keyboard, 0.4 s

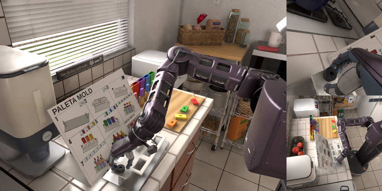R -54 564 527, 0 100 0, -100 0 -10, 29, tips 11 18 104, 20 61 105, 5 59 104, -8 33 51, -18 33 46. Base. Camera 643, 2 48 88, 100 -3 0

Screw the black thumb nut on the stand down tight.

> a1 r1 s1 q18 x5 thumb 1 6 0 index 0 2 0 middle 0 -2 0 ring 0 1 3 little 1 0 3
